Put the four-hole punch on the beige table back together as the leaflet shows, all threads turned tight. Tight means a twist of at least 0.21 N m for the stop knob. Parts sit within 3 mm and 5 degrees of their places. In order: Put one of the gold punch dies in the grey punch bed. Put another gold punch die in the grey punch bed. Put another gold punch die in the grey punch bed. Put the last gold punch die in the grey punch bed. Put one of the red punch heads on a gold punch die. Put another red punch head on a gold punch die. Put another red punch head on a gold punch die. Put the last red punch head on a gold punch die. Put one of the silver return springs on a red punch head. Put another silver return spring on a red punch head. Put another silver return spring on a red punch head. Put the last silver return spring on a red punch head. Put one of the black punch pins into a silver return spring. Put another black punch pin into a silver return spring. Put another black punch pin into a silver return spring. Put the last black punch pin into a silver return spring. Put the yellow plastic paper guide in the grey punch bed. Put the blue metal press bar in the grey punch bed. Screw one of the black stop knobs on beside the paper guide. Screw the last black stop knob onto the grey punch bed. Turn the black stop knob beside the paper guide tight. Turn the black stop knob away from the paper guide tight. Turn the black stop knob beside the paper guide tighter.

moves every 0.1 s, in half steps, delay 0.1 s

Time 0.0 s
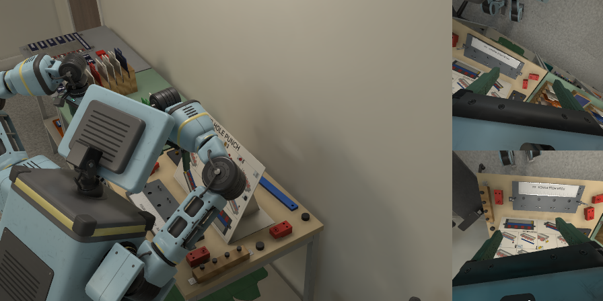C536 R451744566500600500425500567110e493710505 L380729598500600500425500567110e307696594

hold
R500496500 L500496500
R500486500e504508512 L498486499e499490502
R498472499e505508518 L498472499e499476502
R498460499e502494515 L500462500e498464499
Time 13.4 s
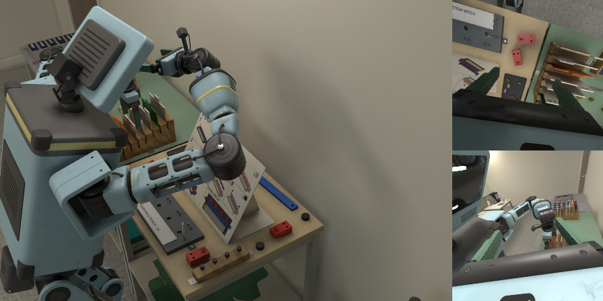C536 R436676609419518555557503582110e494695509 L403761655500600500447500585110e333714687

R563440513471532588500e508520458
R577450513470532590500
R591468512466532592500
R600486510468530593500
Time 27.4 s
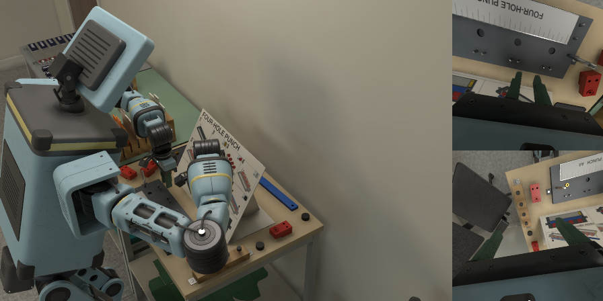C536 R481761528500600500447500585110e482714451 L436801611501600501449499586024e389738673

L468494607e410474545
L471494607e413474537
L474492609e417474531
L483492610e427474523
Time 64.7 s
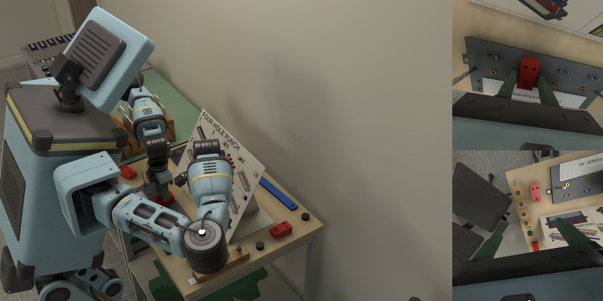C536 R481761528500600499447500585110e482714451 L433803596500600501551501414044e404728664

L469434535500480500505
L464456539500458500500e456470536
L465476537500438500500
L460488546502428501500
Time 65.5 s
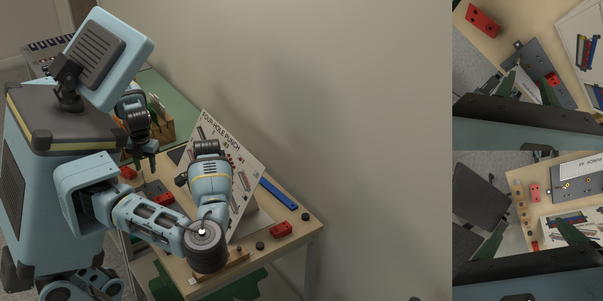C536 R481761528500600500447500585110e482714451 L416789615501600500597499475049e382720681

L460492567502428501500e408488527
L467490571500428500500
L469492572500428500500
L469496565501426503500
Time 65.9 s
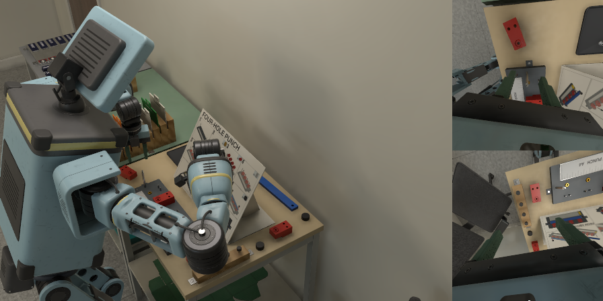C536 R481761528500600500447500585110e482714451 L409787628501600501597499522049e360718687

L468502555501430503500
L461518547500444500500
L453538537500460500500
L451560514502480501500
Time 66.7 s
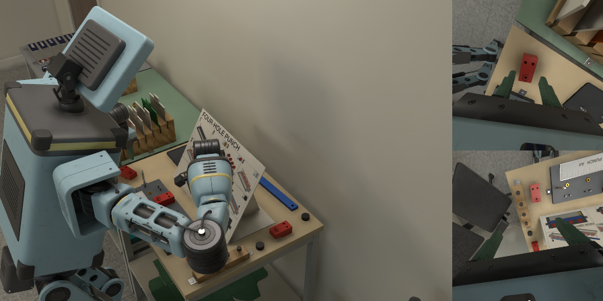C536 R481761528500600500447500585110e482714451 L393801641500600501568500573049e335724687

hold
hold
hold
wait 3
L500512500
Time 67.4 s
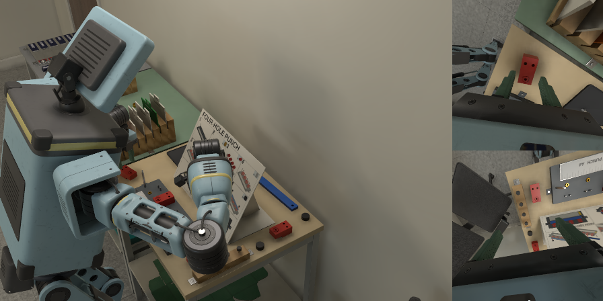C536 R481761528500600500447500585110e482714451 L393803641500600501568500573049e336724687

L501526498
L501540498
L501546498
L500542500
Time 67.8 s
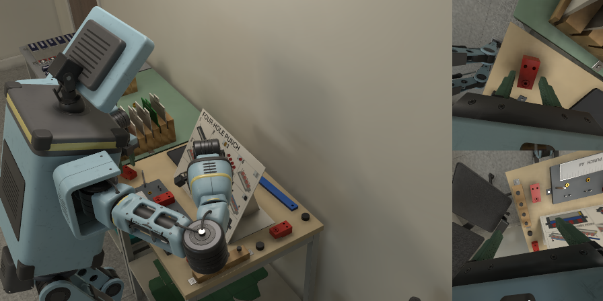C536 R481761528500600499447500585110e482714451 L393809641500600501568500573049e337726687

L500532500
L500518500
hold
hold
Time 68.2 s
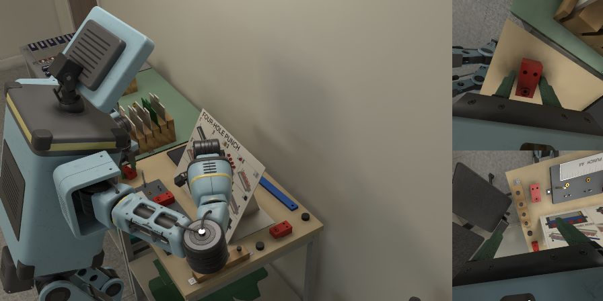C536 R481761528500600499447500585110e482714451 L393815641500600501568500573049e339729687

L500500500498498499460
L500500500498498499460
L498500499500500500460
L500500500500502500464
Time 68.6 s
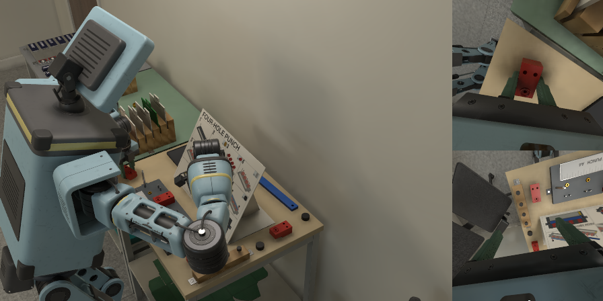C536 R481761528500600500447500585110e482714451 L393815641500600500568500574036e339729687

L500500500500500500500
hold
hold
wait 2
L500488500
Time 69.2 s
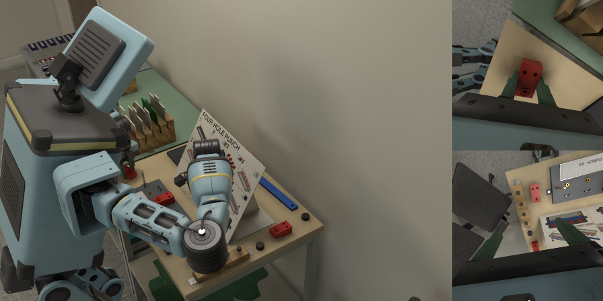C536 R481761528500600499447500585110e482714451 L393815641500600500568500574035e339729687

L500472500
L502444501
L507420504
L522404507e500458504
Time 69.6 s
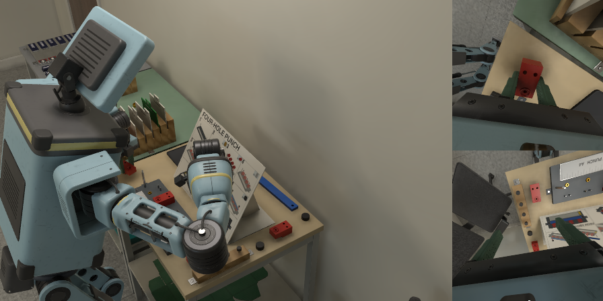C536 R481761528500600499447500585110e482714451 L393809641500600500568500574035e337727687

L538400507500504500500e517458506
L545416493500518500500e542470505
L543438477500536500500e556478505
L535460470500554500500e556482505
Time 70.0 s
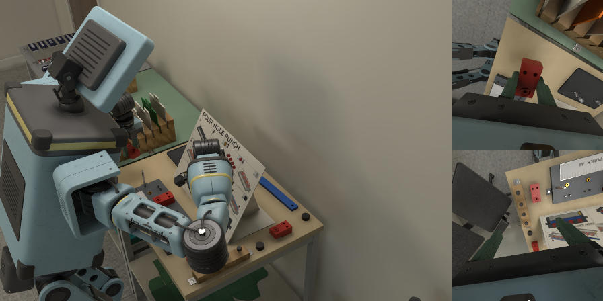C536 R481761528500600499447500585110e482714451 L401788641500600500574500567035e340719688

L528476470500566500500e551488501
L523484467500574500500e553492498
L522488462501574498500e557492496
L522492457500574500500e564494493
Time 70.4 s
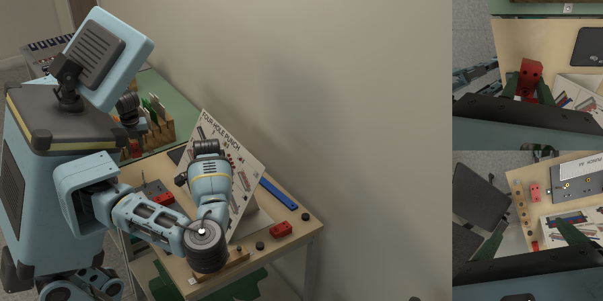C536 R481761528500600499447501585110e482714451 L407783634500600501597500523035e352716688

L523494453500574500500e565494491
L523494456500574500500e564494488
L525496459498574499500e558496487
L527502468498574499500e551496487
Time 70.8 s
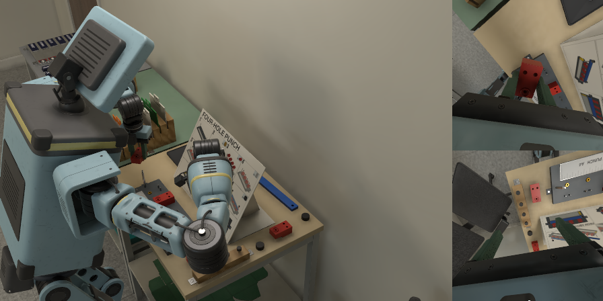C536 R481761528500600499447500585110e482714451 L411782625500600501597501475035e366715686

L529504473501574498500e549496486
L525506478501574498500e542498486
L525512478500570500500e540502485
L529536473500548500500e545518481
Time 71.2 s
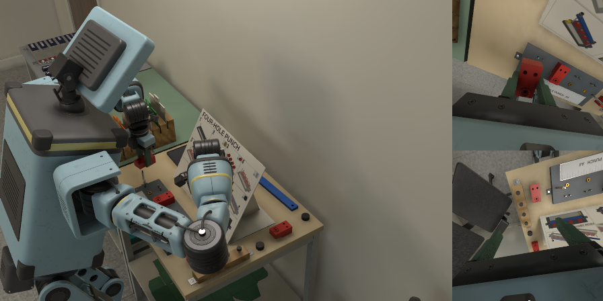C536 R481761528500600499447500585110e482714451 L417784619500600501564501423035e376715683

L532562471500522500500e551538475
L523576479e536548480
L511576490e517546487
L504558498e505534492
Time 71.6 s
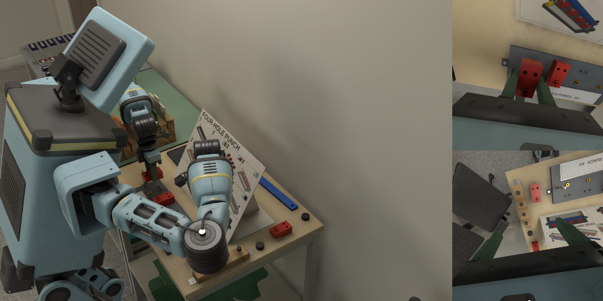C536 R481761528500600499447500585110e482714451 L423798614500600501550501414035e386722679

L500536500e500520496
L498514499e500508500
L498502499500500500500
L500496500
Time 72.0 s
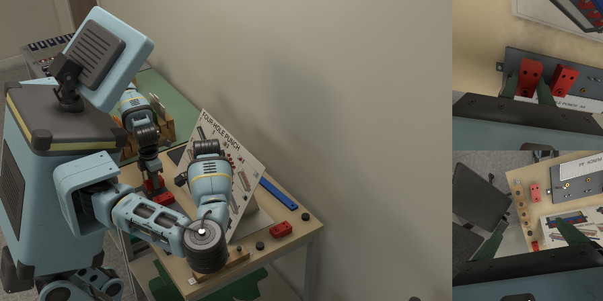C536 R481761528500600499447500585110e482714451 L423805613500600501551501414035e387727677

hold
hold
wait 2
L498502499
L498508499499498502500
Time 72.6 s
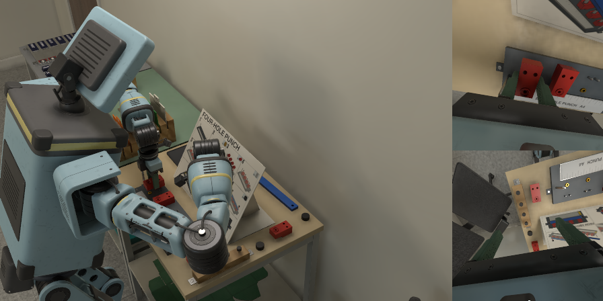C536 R481761528500600499447500585110e482714451 L423805613500600501550501414035e387727677

L498512499
L501514498
L501516498
L498518499
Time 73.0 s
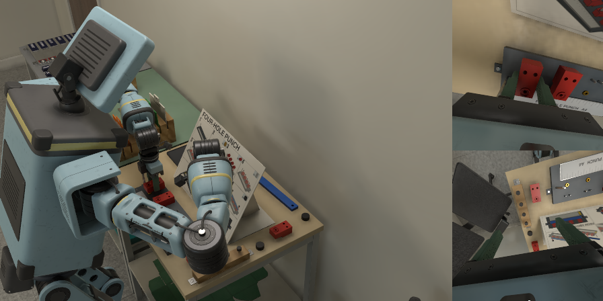C536 R481761528500600499447500585110e482714451 L423808613499600501551501414035e387729677

L500510500
L500502500
hold
hold
L500500500500500500510
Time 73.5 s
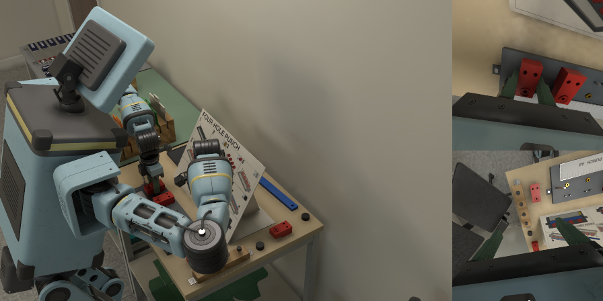C536 R481761528500600499447500585110e482714451 L423811613499600501551501414035e387730677

L500500500500500500508
hold
hold
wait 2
R491506504500500500460 L500488500
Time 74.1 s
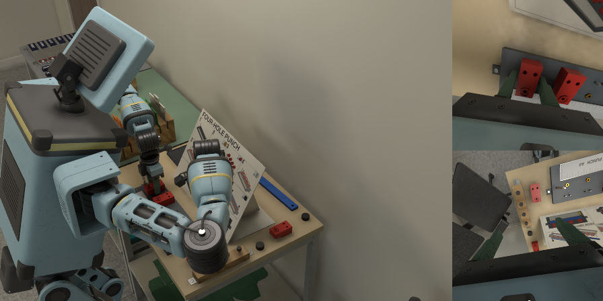C536 R481761528500600499447500585110e482714451 L423811613499600501551501414043e387730676

R479516508500502500460 L500472500
R463532514500504500460 L499446502
R454550521500504500463 L498422503
R461572525 L492408516
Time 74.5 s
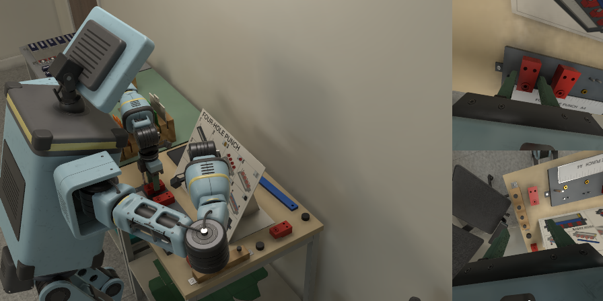C536 R477764529500600499448500586072e484715453 L423804613499600501551501414043e386727677

R472590522500502500500 L485408528499496502486e463438522
R478600510 L483432532500474500500
R479602496 L486462526500450500500
R484596492 L489482521499432502500
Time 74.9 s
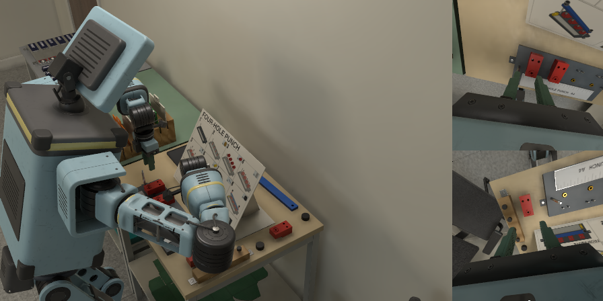C536 R470783533500600499450501586049e486723459 L420786618500600501558501419029e379715682

R492584495 L493486519500426500500
R497562498 L492490521500424500500
R500536500 L489490521500424500500e470494510
R502516501 L488490523500424500500e468492510
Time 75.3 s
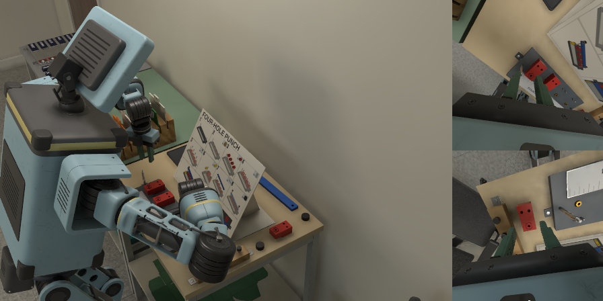C536 R467800532500600499450501586049e485732459 L418783622500600500588500453029e373716684

L487490525502424501500e468496510
L486492529501424503500e463498510
R500498500 L484494533500424500500e457498508
L483492534500424500500
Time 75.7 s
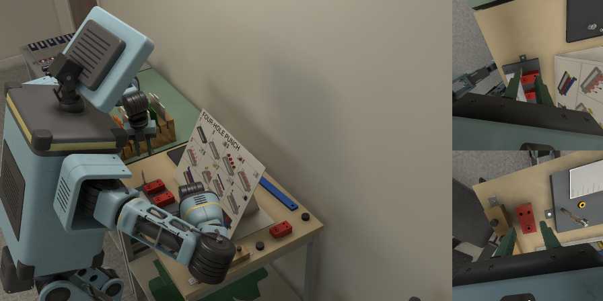C536 R467803532500600499450500586049e485733459 L416781627500600500600500509029e365714686

L482492533500424500500
L483492534500422500500
L483494534500424500500
L483494534499424502500
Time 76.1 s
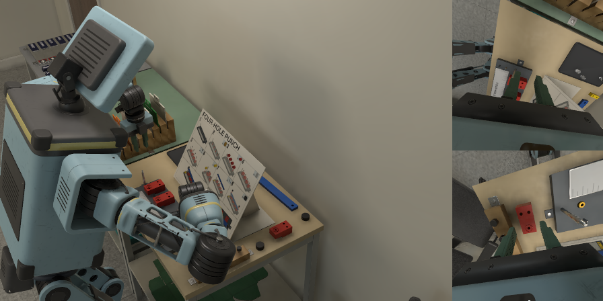C536 R467803532500600500450500586049e485732459 L412779636501600501574499567029e355715688

L483492534499424502500e462494500
L483492534500424500500e461492499
L483492532500424500500e458496500
L482492533500422500500e463498496
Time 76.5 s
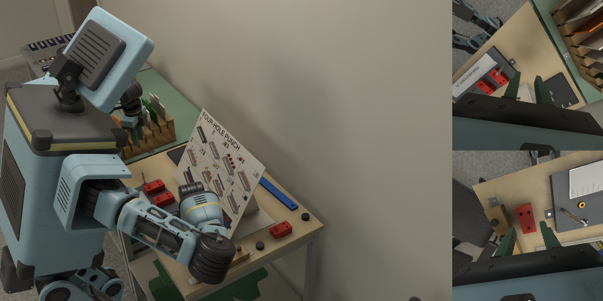C536 R467803532500600500450500586049e485733459 L408778643501600501526499596029e346714689

L484494533500424500500
L485492531500430500500
L486494526499438502500
L490496520499456502500
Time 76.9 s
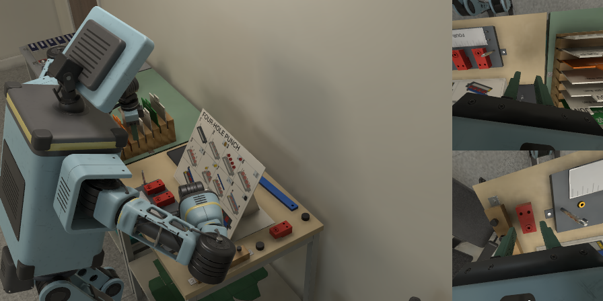C536 R467803532500600500450500586049e485732459 L405776650501600501471499596029e337714688

L494498513500472500500
hold
L499500502
L500500500500500500500
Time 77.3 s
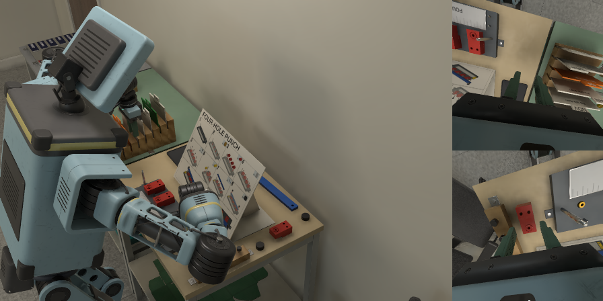C536 R467803532500600500450500586049e485732459 L403775653500600501449500586029e334714688

hold
R500502500
R498512499
R497526498
R495540497e500510504
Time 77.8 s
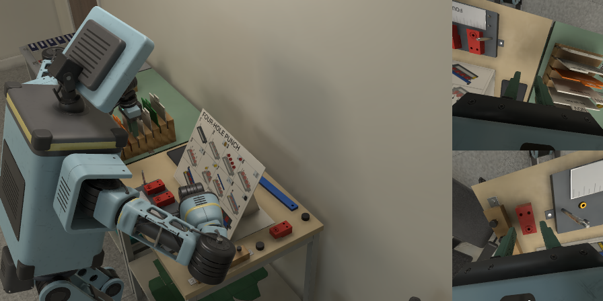C536 R467804532500600500450500586049e485733459 L403775653501600501449500586029e334714688

R498546496
R500540500
R500532500
R500518500
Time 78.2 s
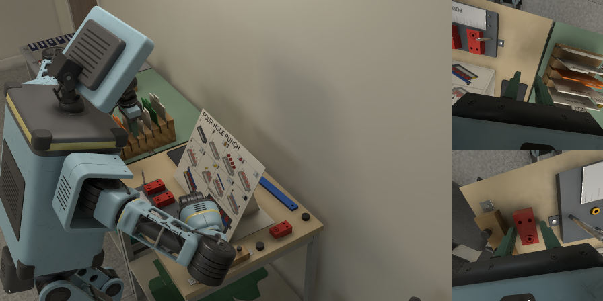C536 R466813532500600500450500586049e484736460 L403775653500600501449500586029e334714688

hold
hold
R500498500500500500460
R500500500500500500460
R500500500500500500460
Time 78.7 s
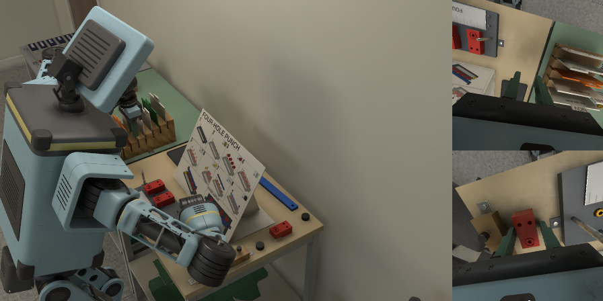C536 R466815532500600499450500586043e484737460 L403775653500600501449500586029e334714688

R500500500502500501490
R500500500502500501490
R500500500500500500490
hold
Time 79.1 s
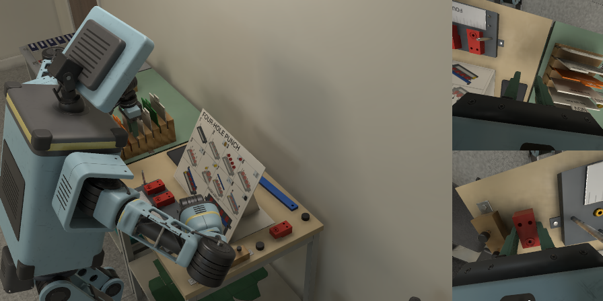C536 R466815532500600500450500586036e484737460 L403775653500600501449500586029e334714688

hold
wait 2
R500486500
R500468500
R500438500
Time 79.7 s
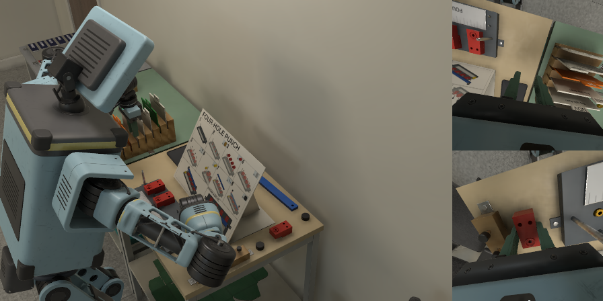C536 R466815532500600500450500586036e484737460 L403775653500600501449500586029e334714688

R499412502
R494396513
R490398524500496500500e521462523
R484424533500472500500e525472539
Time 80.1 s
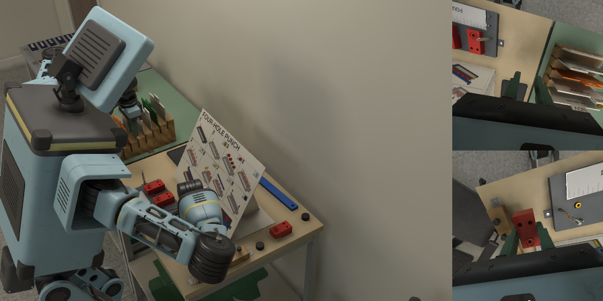C536 R466800532500600500450500586036e485730459 L403775653501600501449499586029e334714688

R482454536500446500500e523486545
R483478532500432500500e518494542
R484488525500424500500e514496537
R485492524500420500500e513496536
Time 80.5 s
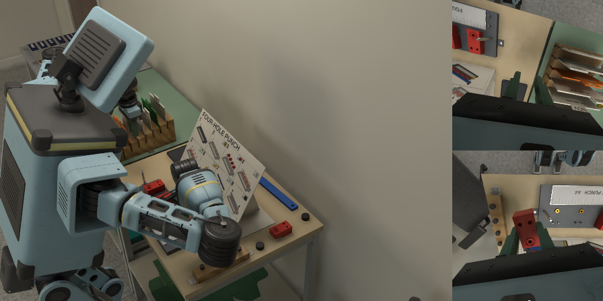C536 R463786539500600500428500570036e490727467 L403775653501600501449499586029e334714688

R485494528500420500500e514496542
R482498533500420500500e514500549
R481500538500422500500e514500553
R480500539500422500500e513500555
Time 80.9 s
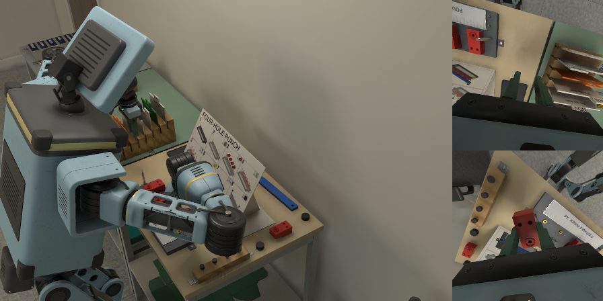C536 R459785546500600500401500510036e493726476 L403775653500600501449499586029e334714688

R479502541500420500500e510500556
R477502540502420501500e507498556
R477502540502420501500e505496555
R478502538500420500500e504498557
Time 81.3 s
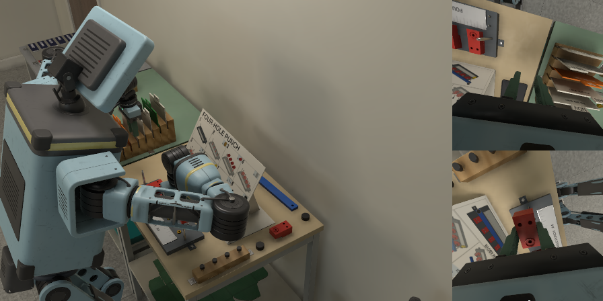C536 R455786554499600500412499453036e495726489 L403775653501600501449499586029e334714688

R480500539501422498500e501498555
R480502539501422498500e499496554
R479502541500420500500e498492556
R479504537500420500500e497492550
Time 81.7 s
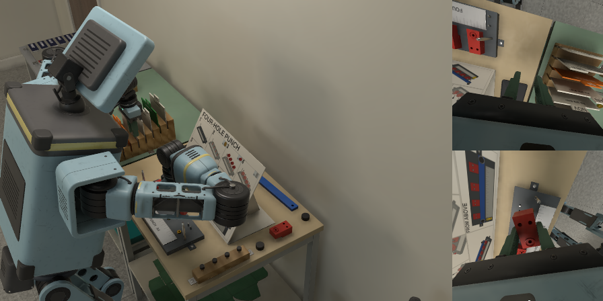C536 R450787563500600500454500411036e496726501 L403775653501600501449499586029e334714688

R482502533502420501500e496492545
R485502528502420501500e497492536
R487506525500422500500e496492533
R487512528501428498500
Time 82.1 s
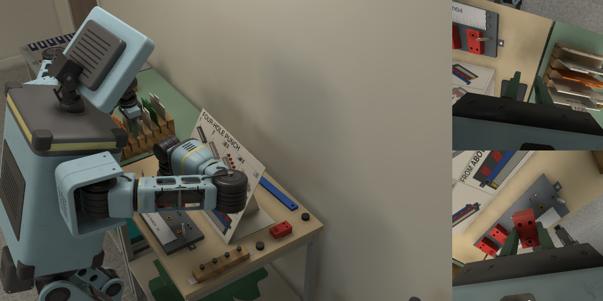C536 R446788570499600500512500401036e495725511 L403775653500600501449499586029e334714688

R486524529500440500500
R485550528500464500500
R488570523
R493562512
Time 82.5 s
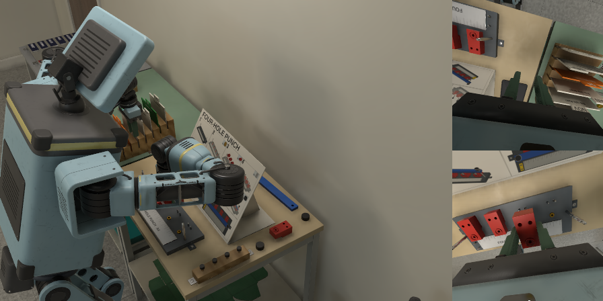C536 R444795577499600499552500415036e493727519 L403775653500600501449500586029e334714688

R498538503
R500516500
hold
hold
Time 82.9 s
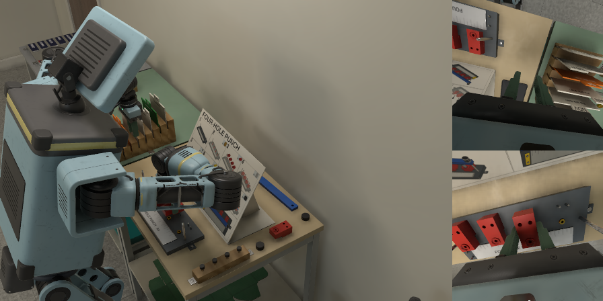C536 R443805578500600500553500415036e491733521 L403775653500600501449499586029e334714688

hold
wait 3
R503502499500498500500
R504506500
R504512500499500502500
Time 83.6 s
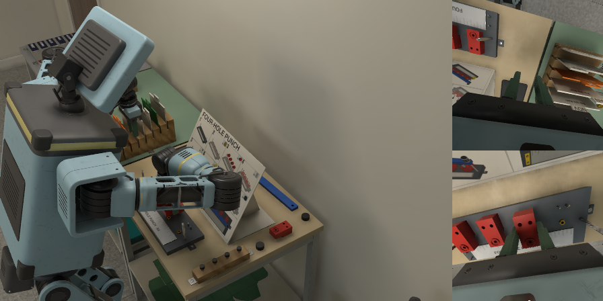C536 R443805578499600500553500415036e491733520 L403775653500600501449500586029e334714688

R502514501
R500516500
R500516500
R500510500
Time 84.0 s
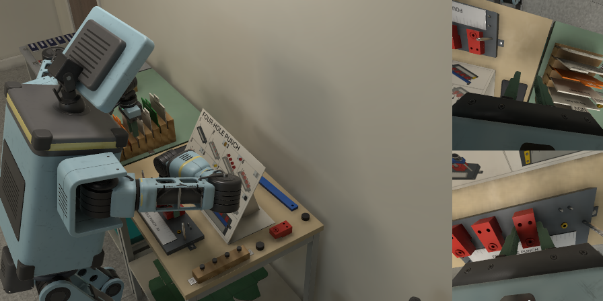C536 R443809578499600499553500415036e491735520 L403775653500600501449500586029e334714688

hold
hold
R500500500500500500510
R500500500500500500508
hold
